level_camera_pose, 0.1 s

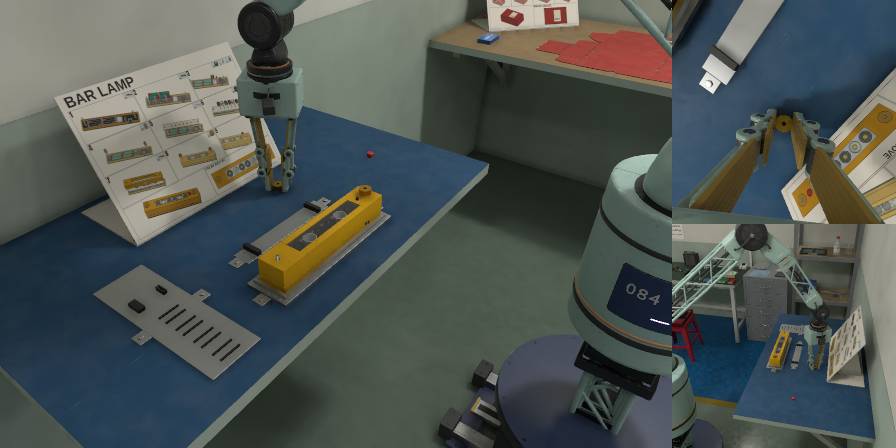R -130 601 1024, 0 100 1, -99 0 11, 24. Base. Camera 1408, 0 58 82, 100 0 0
R468650506500600501401500511024 B500500500

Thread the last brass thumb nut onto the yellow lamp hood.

R468649506500600501400500508011
